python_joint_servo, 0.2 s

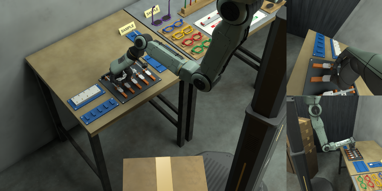R joints 3 7 92 28 -74 -51, 581 78 36, 1 0 -100, 70 72 1, 0, tips 22 48 129, 26 63 130, 8 53 78, -13 51 69. Torso joints 741. Base. Camera -288 944 1324, 43 -50 -75, -80 -60 -5
arm.servo_j([0.057, 0.119, 1.609, 0.495, -1.297, -0.891])
arm.gripper.move(0.000)
arm.move_thumb(0.022, 0.048, 0.129)
arm.move_index(0.026, 0.063, 0.130)
arm.move_middle(0.008, 0.053, 0.078)
arm.move_ring(-0.013, 0.051, 0.069)
torso.move(0.741)
base.move(0.000, 0.000, 0.000)

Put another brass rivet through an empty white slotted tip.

arm.servo_j([0.087, 0.102, 1.625, 0.500, -1.316, -0.916])
arm.move_thumb(0.022, 0.050, 0.127)
arm.move_index(0.026, 0.060, 0.129)
arm.move_ring(-0.013, 0.050, 0.070)
